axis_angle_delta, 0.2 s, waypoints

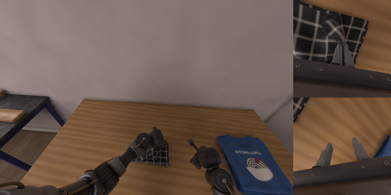R 441 -249 931, 37 -6 -93, 71 -62 33, 50. L 497 -25 872, 21 -8 -97, 3 -100 9, 3. Base. Head 7 41. Camera 134 10 1649, 75 9 -66, 12 -99 0

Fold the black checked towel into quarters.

right position: 0.0 0.0 0.0
left position: 0.0 -1.4 -1.5; rotation: -0.11 0.99 0.00 1.0; gripper: 0.0
base: 0.0 0.0 0.0
